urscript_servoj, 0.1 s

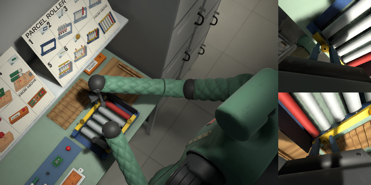R joints 28 8 -45 91 25 -105 61, 706 49 84, 0 0 -100, 26 97 0, 31. L joints -8 9 -14 124 7 -113 64, 489 175 83, 0 0 -100, 71 -71 0, 31. Torso joints 934. Base. Camera 129 505 1742, 25 -35 -90, -75 -66 5
servoj([0.4905, 0.1443, -0.7793, 1.5852, 0.4413, -1.8270, 1.0663]) # right
rq_move(183) # right
servoj([-0.1338, 0.1642, -0.2527, 2.1579, 0.1308, -1.9792, 1.1104]) # left
rq_move(183) # left
set_torso([0.934])
set_base([0.000, 0.000, 0.0000])

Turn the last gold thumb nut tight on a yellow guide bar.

servoj([0.4879, 0.1403, -0.7742, 1.5847, 0.4356, -1.8301, 1.0840]) # right
servoj([-0.1321, 0.1708, -0.2573, 2.1576, 0.1379, -1.9781, 1.0966]) # left
